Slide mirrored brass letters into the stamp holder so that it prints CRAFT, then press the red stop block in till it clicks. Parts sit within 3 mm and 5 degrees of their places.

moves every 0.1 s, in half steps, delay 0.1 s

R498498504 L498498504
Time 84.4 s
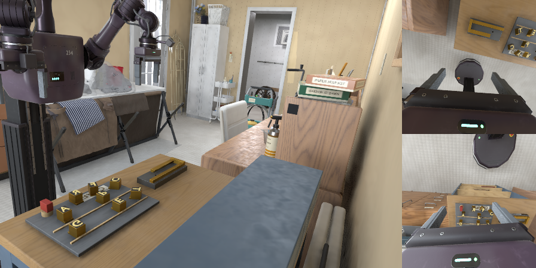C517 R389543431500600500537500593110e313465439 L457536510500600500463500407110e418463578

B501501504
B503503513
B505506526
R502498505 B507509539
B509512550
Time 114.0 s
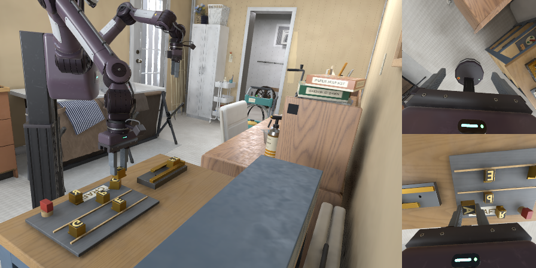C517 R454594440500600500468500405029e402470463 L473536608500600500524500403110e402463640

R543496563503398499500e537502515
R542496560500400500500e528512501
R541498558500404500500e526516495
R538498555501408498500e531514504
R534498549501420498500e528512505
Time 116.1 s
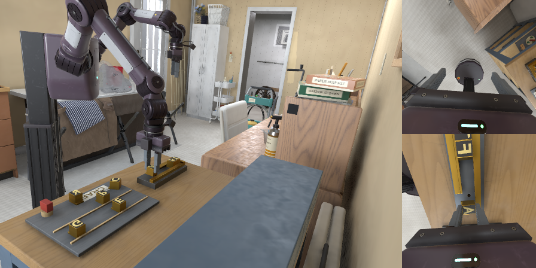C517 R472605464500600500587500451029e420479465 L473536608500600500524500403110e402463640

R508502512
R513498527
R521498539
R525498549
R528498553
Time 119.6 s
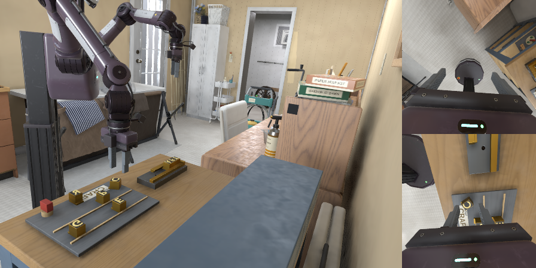C517 R444597442500600500586500449044e396469462 L473536609500600500524500403110e402463640

R422498421500502500500
R431502431
R444504442
R458506459
R472506473
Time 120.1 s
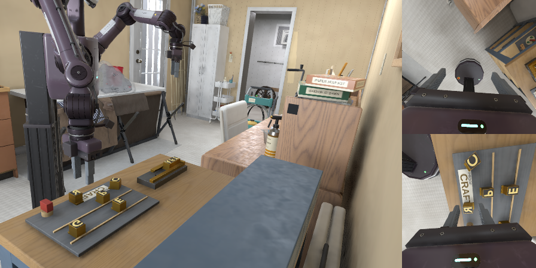C517 R427598424500600501586501448044e392469461 L473536608500600500524500403110e402463640

R485502485
R490500494498502499500
hold
hold
hold
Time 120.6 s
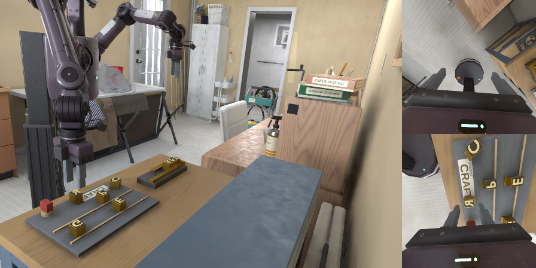C517 R425599422500600500585500448044e391469461 L473536609500600500524500403110e402463640

R497506501
R497514503
R497526503
R497534501
R497534501
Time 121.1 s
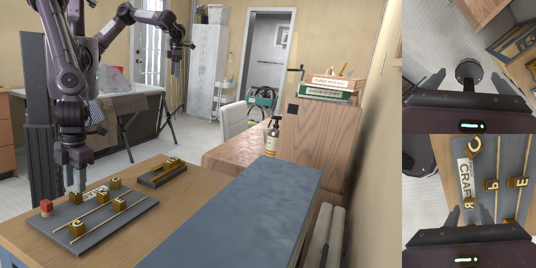C517 R425604422500600500585500448044e393473458 L473536609500600500524500403110e402463640

R497526501500500500474
R497514501
R497506501
hold
hold
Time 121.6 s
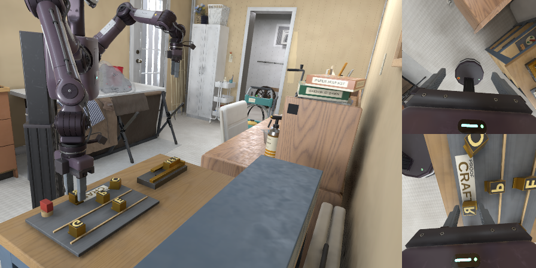C517 R425609422500600500585500448030e394476456 L473536609500600500524500403110e402463640

hold
hold
hold
R499478502
R499458502
R498440504500502500500
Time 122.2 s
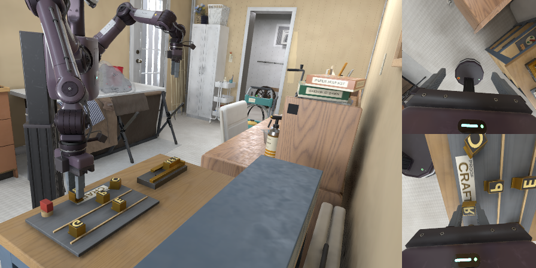C517 R425605422500600500585500448029e393473458 L473536608500600500524500403110e402463640

R500434506500506500500
R508450512500522500500
R520474521500542500500
R535490531500566500500
R544498542500586500500
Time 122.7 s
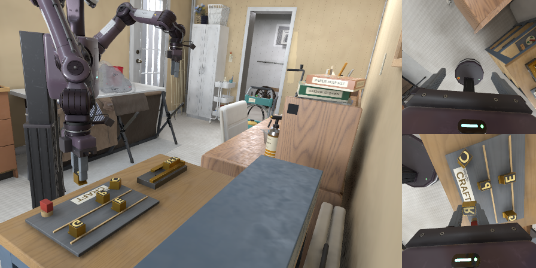C517 R430594426500600500564500423029e389468462 L473536609500600500524500403110e402463640

R546498547500594500500
R548496548500596500500
R548496548500596500500
R548498548498596499500
R548498548498596499500
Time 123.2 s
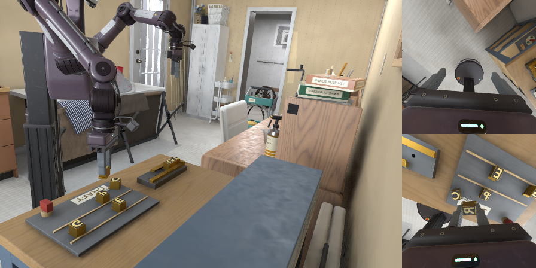C517 R444594439500600500479500402029e387475456 L473536609500600500524500403110e402463640

R548498548500596500500
R548498546500598500500
R548498546500598500500
R548498548500596500500
R546498547500596500500
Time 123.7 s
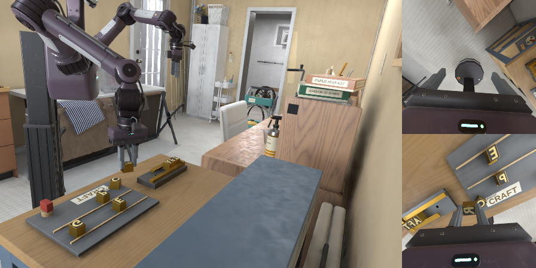C517 R458594451500600501409500458029e392487449 L473536608500600500524500403110e402463640

R544498546498594499500
R543498543498588499500
R537498537500578500500e539554490
R528498531500564500500e537530500
R521502524500548500500e531516504
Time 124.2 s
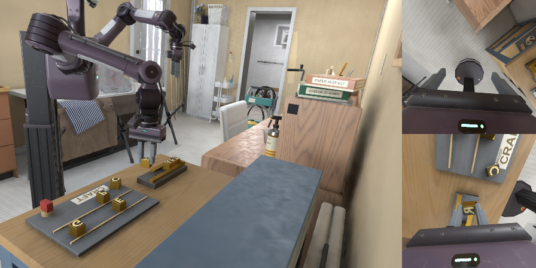C517 R469595462500600500406500534029e401500445 L473536608500600500524500403110e402463640

R513508516501532498500e524508505
R506508511501518498500e517502505
R500506504500508500500e514502503
R497504501
hold
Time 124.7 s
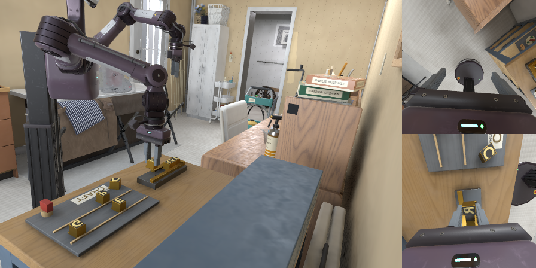C517 R472597464500600500413500549029e405501446 L473536608500600500524500403110e402463640

hold
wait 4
R493496501
hold
hold
hold
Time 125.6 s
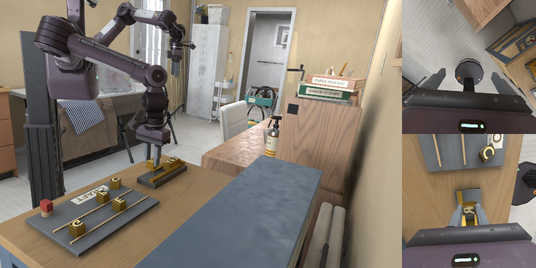C517 R472597464500600500413500549029e405500446 L473536608500600500524500403110e402463640

R497510501
R497522503
R495532502
R496534500
R497524501e511520500
